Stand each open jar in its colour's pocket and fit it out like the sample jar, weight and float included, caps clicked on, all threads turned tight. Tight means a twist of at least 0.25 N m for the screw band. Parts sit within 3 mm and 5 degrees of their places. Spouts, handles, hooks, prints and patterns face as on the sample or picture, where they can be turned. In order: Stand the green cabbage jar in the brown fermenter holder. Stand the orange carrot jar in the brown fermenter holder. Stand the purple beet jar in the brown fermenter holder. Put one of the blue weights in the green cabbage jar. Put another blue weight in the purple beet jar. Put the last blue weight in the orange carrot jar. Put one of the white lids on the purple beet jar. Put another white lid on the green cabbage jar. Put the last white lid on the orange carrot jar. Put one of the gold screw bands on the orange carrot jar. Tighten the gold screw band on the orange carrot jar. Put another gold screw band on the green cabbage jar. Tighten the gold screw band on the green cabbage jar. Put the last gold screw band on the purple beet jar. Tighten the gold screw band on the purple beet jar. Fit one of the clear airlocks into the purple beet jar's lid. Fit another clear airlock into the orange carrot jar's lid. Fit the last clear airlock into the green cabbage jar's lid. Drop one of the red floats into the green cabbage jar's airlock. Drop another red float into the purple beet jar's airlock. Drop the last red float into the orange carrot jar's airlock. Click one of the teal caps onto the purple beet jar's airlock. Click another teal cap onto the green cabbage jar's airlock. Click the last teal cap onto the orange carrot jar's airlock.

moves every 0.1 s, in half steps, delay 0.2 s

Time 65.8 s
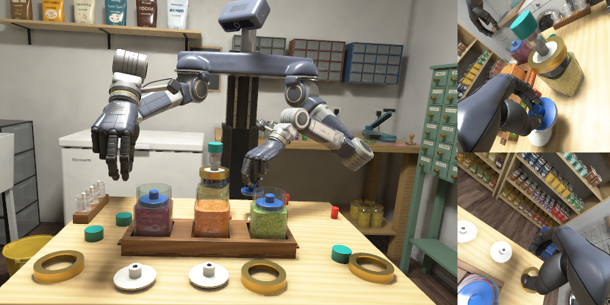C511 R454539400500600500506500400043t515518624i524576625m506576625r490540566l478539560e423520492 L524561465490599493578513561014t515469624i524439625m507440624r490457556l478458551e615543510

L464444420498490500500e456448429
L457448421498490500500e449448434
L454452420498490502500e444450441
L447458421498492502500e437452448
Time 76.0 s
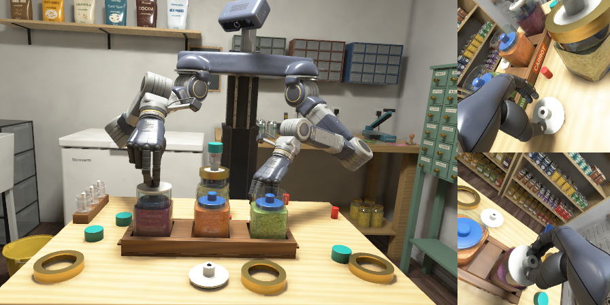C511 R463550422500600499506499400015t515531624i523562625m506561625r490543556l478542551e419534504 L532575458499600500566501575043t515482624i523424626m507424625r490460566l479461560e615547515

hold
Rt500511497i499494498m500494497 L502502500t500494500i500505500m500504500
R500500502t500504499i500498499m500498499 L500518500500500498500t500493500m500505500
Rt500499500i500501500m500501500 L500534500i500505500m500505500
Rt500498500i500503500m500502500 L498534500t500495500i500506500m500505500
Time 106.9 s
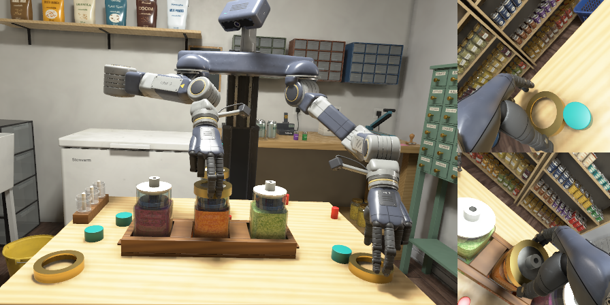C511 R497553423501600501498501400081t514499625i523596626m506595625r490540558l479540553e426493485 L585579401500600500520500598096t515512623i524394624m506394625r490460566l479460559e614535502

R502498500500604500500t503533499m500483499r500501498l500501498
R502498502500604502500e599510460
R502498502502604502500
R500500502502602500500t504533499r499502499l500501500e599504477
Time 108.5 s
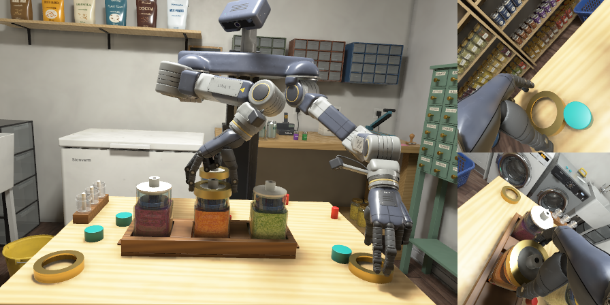C511 R497553423500600499400500501083t515498625i523596625m505595626r490543556l478542551e465492472 L586579401500600500520500598096t515512623i524394624m506394625r490460566l479460559e614535502

R500498502500490500500t500497500i500503500m500503500
R500498502500470500500t500494500i500505500m500507500r500499501l500499501
R498498502500444498500t500493499i501507499m501510500r500499502l500500503e457480506
R498498502500420498500m501507500r500498506l500499504
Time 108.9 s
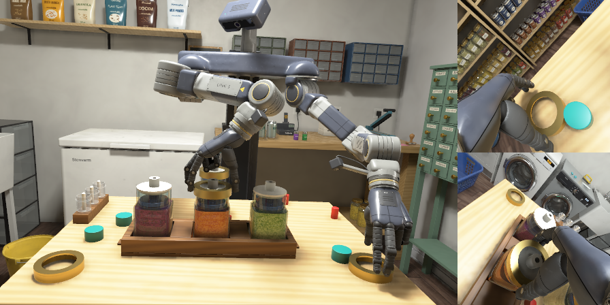C511 R498553423500600499401500488092t515493624i523601625m505600626r490543556l478542551e462491472 L586579401500600500520500598096t515512623i524394624m506394625r490460566l479460559e614535502

R495498503500406500500r500499504l501498506e425476517
R497498504500402500500t500499500r500499507
R498498502500402500500m500499500l501500502e417480530
R500500502500402500500r500499503l501500502
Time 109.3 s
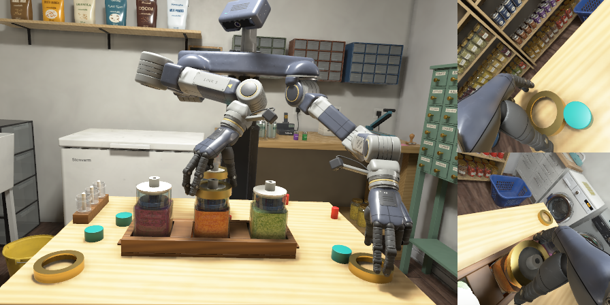C511 R497553423501600500430500429096t515488623i524606624m506607626r490541562l478540557e446486476 L586579401500600500520500598096t515512623i524394624m506394625r490460566l479460559e614535502

R500498502500400498500r500500502e415498542
R500500502500400498500
R498498502498406498500l500499501e435506541
R498498502500416498500e455502532
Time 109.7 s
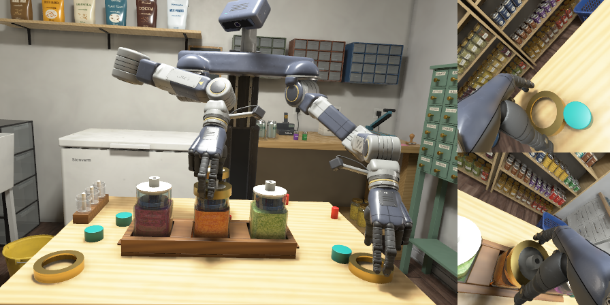C511 R498553423500600501508501400096t515488623i524606624m506606626r490540566l479540559e428485485 L586579401500600500520500598096t515512623i524394624m506394625r490460566l479460559e614535502

R498498500500426500500
R500498500500430498500
R500500500500430498500
R500500500498430500500
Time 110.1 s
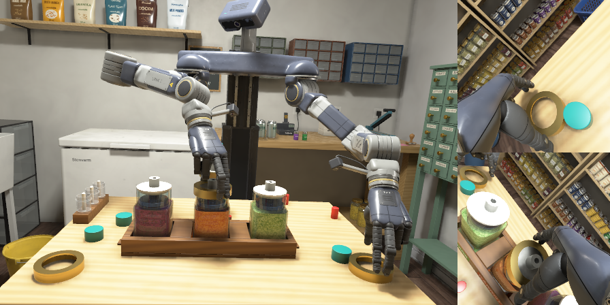C511 R497553423501600502560501420096t515488623i524606624m506606626r490540566l478539560e420489490 L586579401500600500520500598096t515512623i524394624m506394625r490460566l479460559e614535502

R500498502498426500500e514586488
R500498502500418500500e536600479
R499502504500418500500
R499502504500430500500
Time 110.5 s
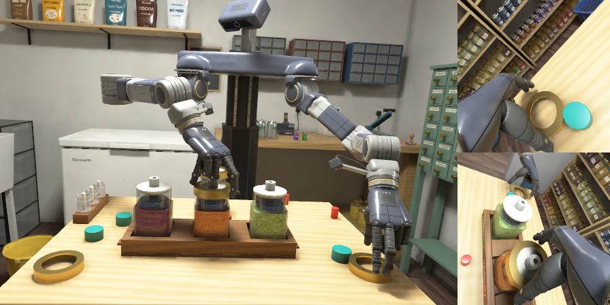C511 R497552423500600502591500459096t515488623i524606624m506606626r490540566l478539560e422506489 L585579401500600500520500598096t515512623i524394624m506394625r490460566l479460559e614535502

R502498502498448502500
R502498502498474502500
hold
R498498502500500500500
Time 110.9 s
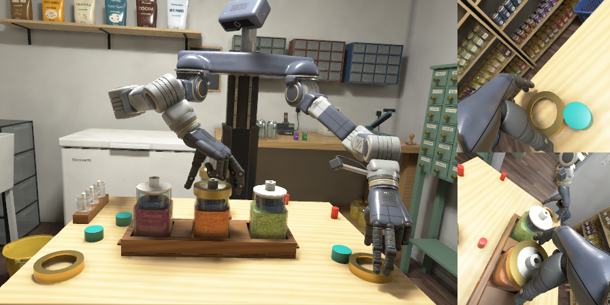C511 R498553423500600501600500497096t515488623i524606624m506606626r490540566l478539560e429510484 L586579401500600500520500598096t515512623i524394624m506394625r490460566l479460559e614535502

hold
hold
R502500502500506500500t500506501i500495501m500495499
R500500502500510500500
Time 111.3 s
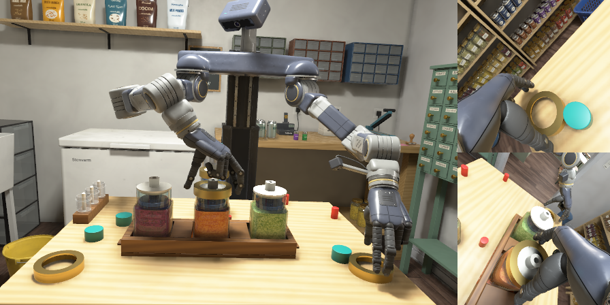C511 R497553423500600501600500497096t515488623i524606624m506606626r490540566l478539560e429509484 L586579401500600500520500598096t515512623i524394624m506394625r490460566l479460559e614535502

R499500504500508500500t500507501i500494501m500496500
Rt501500500i500495500m500494500
Rt501499501i500495500
Ri500496500m500495500
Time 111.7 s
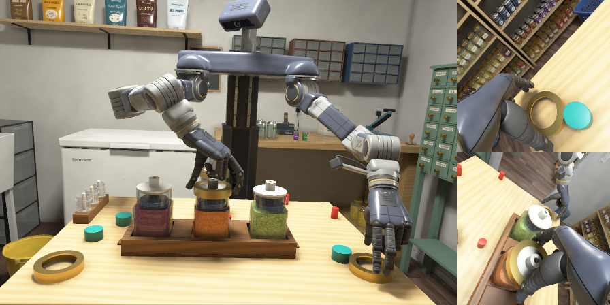C511 R497553423500600502600500492091t514492623i524598626m506600625r490540566l478539560e428510485 L585579401500600500520500598096t515512623i524394624m506394625r490460566l479460559e614535502

R500498502i500501500m500494500
R498498502498504500500
R498498502498520500500t500512502i500494500m500494500r500500499l500500499
R498500502500540500500t501540502i499479501m500482498r500500497l501500498
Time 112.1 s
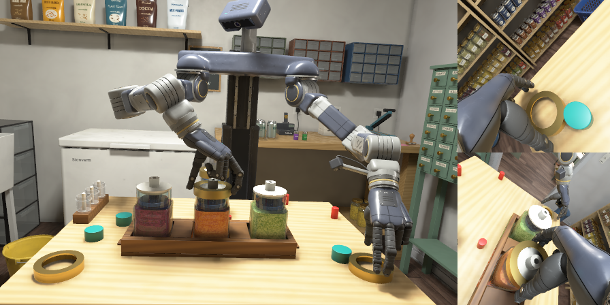C511 R498553423500600501599500489089t515492624i524597625m506595625r490540566l478539560e428510485 L586579401500600500520500598096t515512623i524394624m506394625r490460566l479460559e614535502

R498500502500562500500t503564493i498467499m499469495l501500497e464486523
R498500502500578500500t504570487i497464497m499465492r500500497
R498500502500582500500t504569485i497463496m499463492r500500497l501501497
R500500502500582500500i497462496r500500497
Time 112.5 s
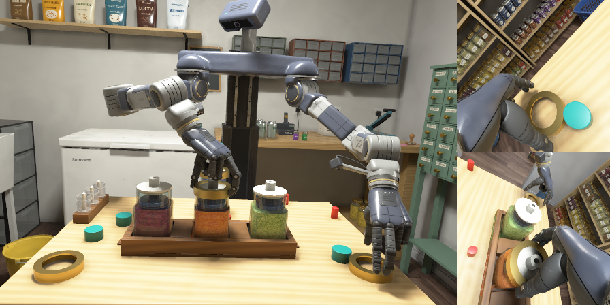C511 R497553423500600501582500443081t515498626i524594626m506595625r490540563l479539557e420507490 L586579402500600500520500598096t515512623i524394624m506394625r490460566l479460559e614535502

R500500502500580500500r500500497l501501498
R500500502500580500500r500500497l500500498
R500500502502582500500
R500500502502586500500r500501497l500500498
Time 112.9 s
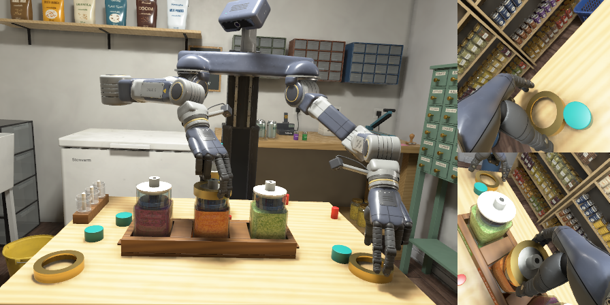C511 R497553423501600500535500406080t515499626i524594626m505595625r490540559l479540554e419500490 L586579401500600500520500598096t515512623i524394624m506394625r490460566l479460559e614535502

R500500502500592500500
R500500502500596500500
R500500502500596500500t504567485r500501499l500501499e586498452
R500500502502596500500
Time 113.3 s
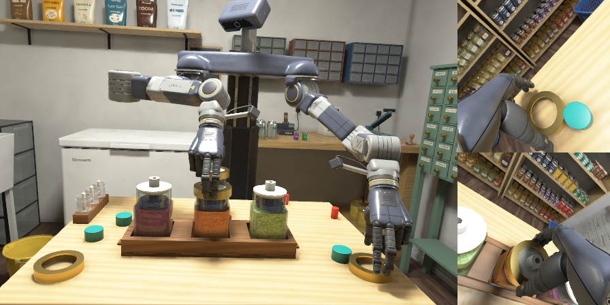C511 R497553423501600500476500403080t515499626i524594626m505595625r490541557l479540552e431499482 L586579401500600500520500598096t515512623i524394624m506394625r490460566l479460559e614535502

R498500502502596498500e593506464
R500500502500596498500r499501499l500501499
R499500504500592500500e588494477
R499500504502578500500e573474485
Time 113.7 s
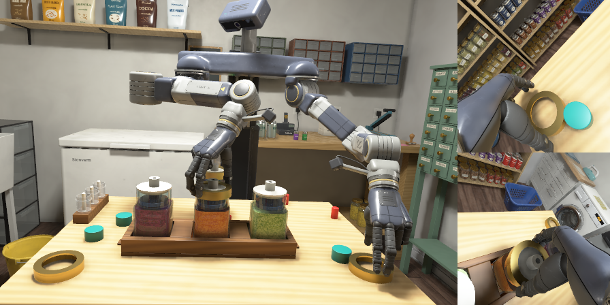C511 R497553423501600499417500444080t515499626i524594626m505595625r490542556l478541551e449500474 L586579401500600500520500598096t515512623i524394624m506394625r490460566l479460559e614535502

R499500504502558500500e556472492 Le498494498
R499500504500532498500
hold
hold
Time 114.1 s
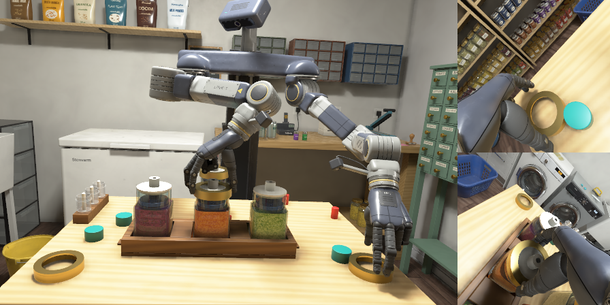C511 R497554423500600499401500486080t515499626i524594626m505595625r490542556l478542551e461495472 L586579401500600500520500598096t515512623i524394624m506394625r490460566l479460559e614534502

hold
R499498504500494500500t501552494i498471499m500471496
R499498504500488500500t500518502i499490501m500490500
R499500504500490498500t500499500i500501500m500501500
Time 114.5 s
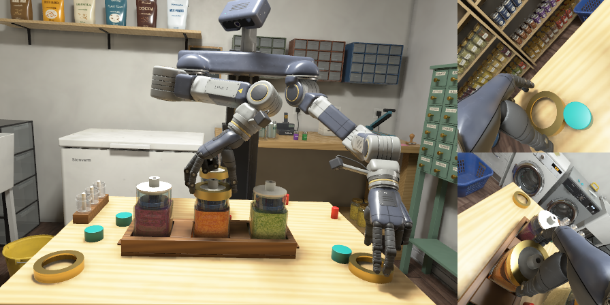C511 R497554423500600499401500485081t516499626i524594626m505595625r490542556l478542551e461495472 L586579401500600500520500598096t515512623i524394624m506394625r490460566l479460559e614534502

R500500502500492498500t500498500i500502500m500502500
R500500502500474500500t500498500i500503500m500503500
R498498502500452500500t499498499i500503500m500503500e463482506
R498498502500428500500t499495499i500507499m500510500r500500503l500498504
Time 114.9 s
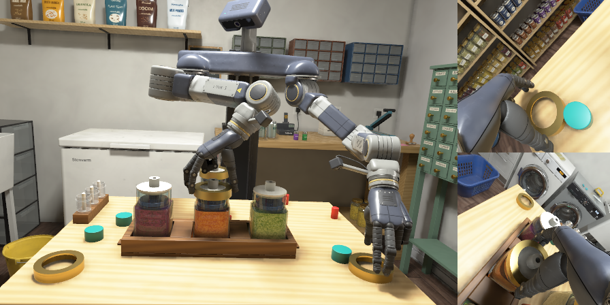C511 R498554423500600499405500469089t516494625i524599625m505598625r490542556l478542551e458495472 L586579401500600500520500598096t515512623i524394624m506394625r490460566l479460559e614534502

R498498502500410500500t499495499i500507499m501508500r500499504l500499503
R498498502500404498500t500495499r500498507l501498506e415480527
R498498502500402498500t500497499r500500504l501500503
R498498502500402500500r500500504l500500503e413498539
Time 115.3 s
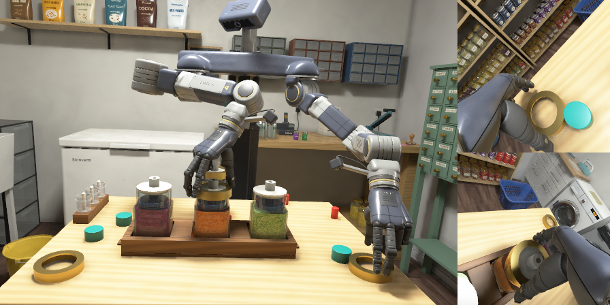C511 R498554423501600500438501422096t515489624i524606624m506607625r490541560l478540555e443490477 L586579401500600500520500598096t515512623i524394624m506394625r490460566l479460559e614534502

R498498502498402500500l500500502e416506544
R500500502500404498500r500500502e429506544
R500500502500408498500r500500502l501500501e446504538
R498498500500422498500l501500501
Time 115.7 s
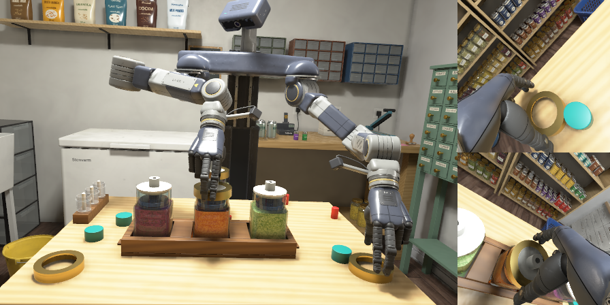C511 R497554423500600501508501400096t515488623i524605624m506607625r490541564l478540558e425489486 L586579401500600500520500598096t515512623i524394624m506394625r490460566l479460559e614534502

R498496498498438498500r500499501e475514518
R500496500498464498500
hold
hold
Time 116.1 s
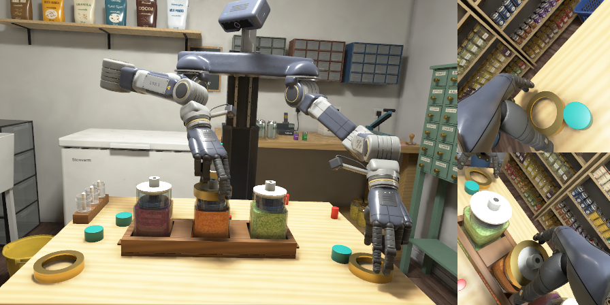C511 R497553423501600501552500414096t515488623i524605624m506607625r490540566l479540559e419491490 L585579401500600500520500598096t515512623i524394624m506394625r490460566l479460559e614535502

hold
R500502502500506500500t500509501i500495501m500495500
R500502500500510500500
R500500502500508500500t500508501i500496500m500495500
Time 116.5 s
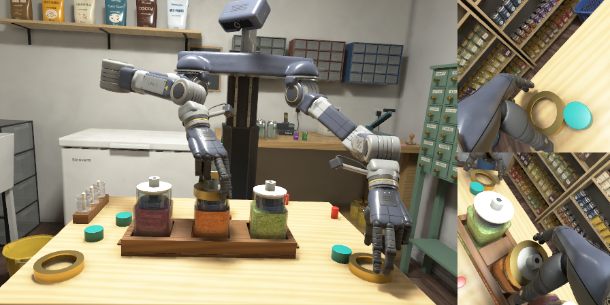C511 R497554423501600501550500414096t515490624i524603625m506605625r490540566l479540559e419491490 L586579401500600500520500598096t515512623i524394624m506394625r490460566l479460559e614535502

Rt499501500i500504499m500495500
Rm500495500
R500500502m500495500
Ri500502499m500495500
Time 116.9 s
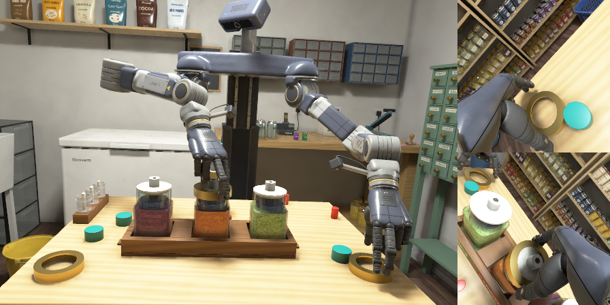C511 R497554423501600501547500412090t515495624i524602626m506598625r490540566l479540559e420491490 L586579401500600500520500598096t515512623i524394624m506394625r490460566l479460559e614535502

R500500502500502500500m500495500
R500498502500520500500t501515502i500495501m500494500
R499500504500540500500t502543498i499484503m500482499r500500497l500500498
R501500504500566500500t505566486i498471503m499470495e528510476
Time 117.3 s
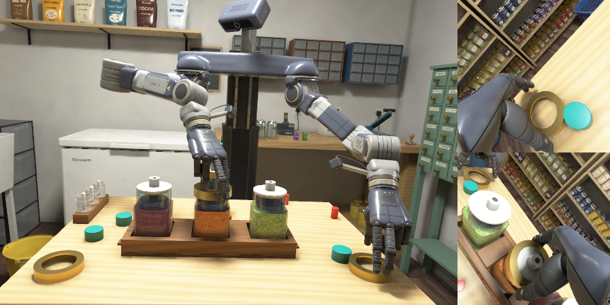C511 R497554423501600501538500407085t515497624i524599626m506595625r490540566l479540559e420490490 L586579401500600500520500598096t515512623i524394624m506394625r490460566l479460559e614535502

R500500502500586500500t506571480i498467502m499466493r500500497l501500497
R500502502500584500500i497467501m500465492r500500497
R500502502500570502500t506570479i497468501l501501498e556498466
R499502504502560500500t507571479i497469501m500467493r500500497l500500498
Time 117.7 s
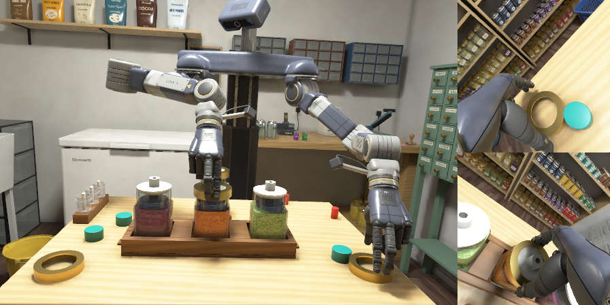C511 R497554423502600500487500401082t514498625i525597627m506594625r490540562l479540556e429491483 L586579401500600500520500598096t515512623i524394624m506394625r490460566l479460559e614534502

R499502504502558500500l500500498
R499502504502558500500i496470501r500501497l500500498e557502474
R499502504502558500500e560490477
R499502504502558500500t510572479r500501498l500501498
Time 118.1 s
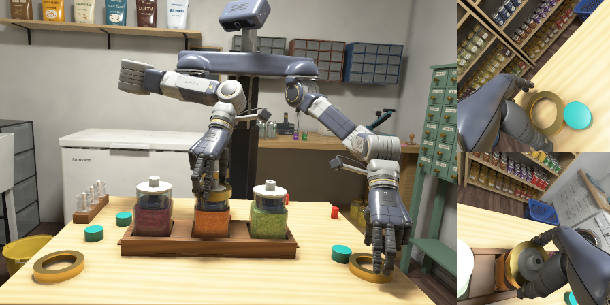C511 R497554423501600499441500419082t511498624i525596627m507594625r490541559l479540553e440491478 L586579401500600500520500598096t515512623i524394624m506394625r490460566l479460559e614534502

R501502506502558500500
R499502508502560500500t517571479i494470501m498465492r500501498e557510484
R497498506500490500500t523571480i493471501l500501499e491500503
Rt528570480r500501499
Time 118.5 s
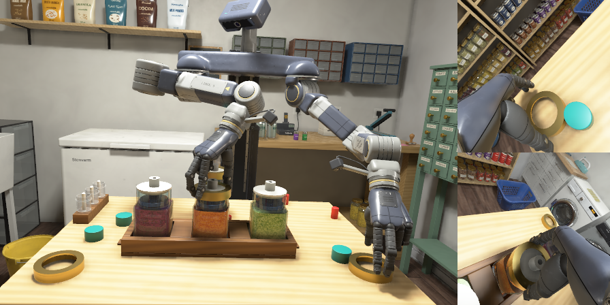C511 R497554422500600498416499446080t499499623i528595627m509594626r490541557l478541552e451491474 L586579401500600500520500598096t515512623i524394624m506394625r490460566l479460559e614534502

hold
R504500499t517573478i495471501m498468493r500501499
hold
R502500500500500500500
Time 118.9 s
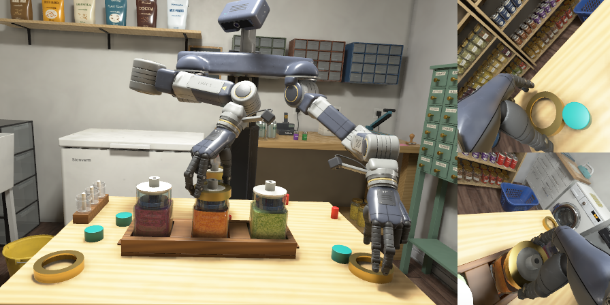C511 R497554423500600498426499433081t511497624i524595627m506592626r490543556l478542551e447491475 L585579401500600500520500598096t515512623i524394624m506394625r490460566l479460559e614535502

Rt518573477m500468492
hold
hold
Rt516566485i497476501m500473494
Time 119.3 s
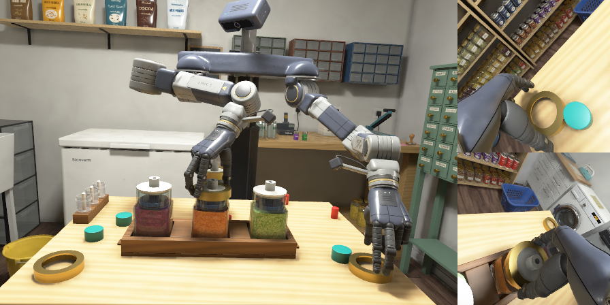C511 R497554423500600498427499432082t512497624i523596627m505593626r490543555l478542551e446491475 L586579401500600500520500598096t515512623i524394624m506394625r490460566l479460559e614535502

Rt507529501i498490502m500488499
Rt500499500i500501500m500501500
R502500500t500498500i500501500m500501500
Rt501497500m500502500
Rt501497500m500503500
Rt502495499i500504499m500512500r500499504l500499503
Rt503496499i500507498m501511499
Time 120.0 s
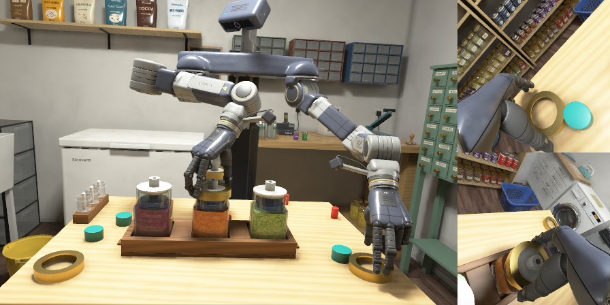C511 R497554422500600498426499433088t511493624i523597627m505596626r490543555l478542551e447491475 L586579401500600500520500598096t515512623i524394624m506394625r490460566l479460559e614535502

Ri500508497m501507499r500498507l501498506
Ri500505499r500499504l501499503
Rt501499500r500500504l500500503
Rr500500502l500500502
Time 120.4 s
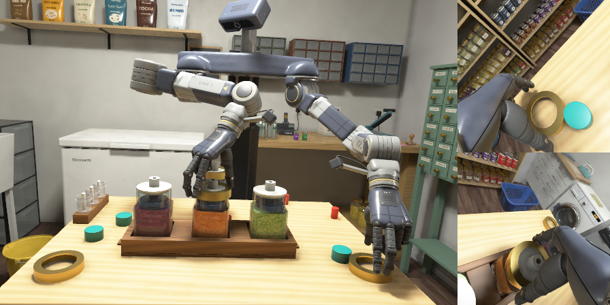C511 R497554423500600498426499433096t514489623i523603625m506607625r490541562l478540556e447491475 L586579401500600500520500598096t515512623i524394624m506394625r490460566l479460559e614535502

Rr500500502
Rr500500502
Rr500500502l500500501
Rr500499501
hold
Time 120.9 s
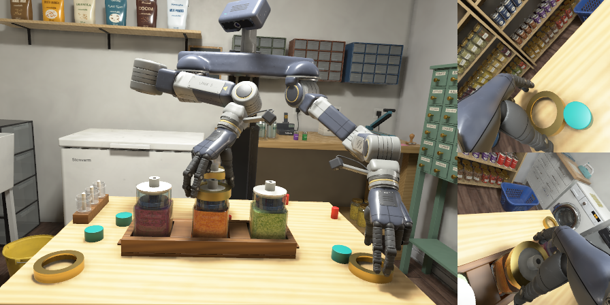C511 R497554423500600498426499433096t515488623i523606624m506607625r490540566l478539559e447491475 L586579401500600500520500598096t515512623i524394624m506394625r490460566l479460559e614535502

Rl501499501
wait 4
R497498504500504498500
hold
hold
R502498502t500502501i500496501m500497500
R504498503t500505501i500491501m500495500
